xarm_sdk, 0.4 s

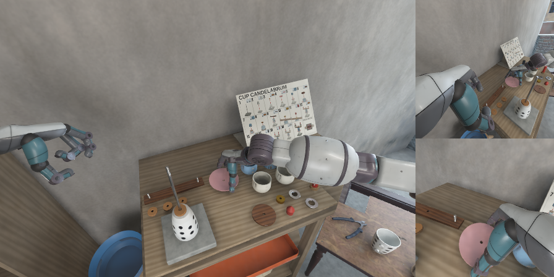R 816 -186 41, 9 30 -95, 96 -29 0, 85, tips 21 -14 152, 22 129 153, 9 54 93. L 855 235 346, -30 -29 -91, -69 73 -1, 29, tips 24 -24 133, 24 -92 135, 9 -54 93. Camera 374 142 652, 69 -41 -59, -57 -82 -10
right.set_servo_cartesian([815.6, -186.4, 41.4, 179.9, -18.0, 73.2])
right.set_gripper_position(607)
right.move_thumb(21.0, -13.7, 151.8)
right.move_index(21.7, 129.1, 152.9)
right.move_middle(8.7, 54.4, 93.1)
left.set_servo_cartesian([855.4, 234.6, 345.7, -179.5, -24.9, -136.8])
left.set_gripper_position(205)
left.move_thumb(24.3, -24.1, 133.5)
left.move_index(24.5, -92.4, 134.8)
left.move_middle(8.5, -54.0, 92.7)

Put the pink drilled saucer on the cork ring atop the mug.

right.set_servo_cartesian([816.1, -183.1, 28.4, 179.7, -18.1, 73.2])
right.move_thumb(21.1, -14.0, 152.4)
right.move_index(21.7, 129.5, 153.0)
right.move_middle(8.8, 54.4, 93.2)
left.set_servo_cartesian([854.6, 233.9, 346.2, -179.5, -24.9, -136.8])
left.set_gripper_position(208)
left.move_thumb(24.3, -24.2, 133.5)
left.move_index(24.4, -92.4, 134.7)
left.move_middle(8.5, -54.0, 92.8)
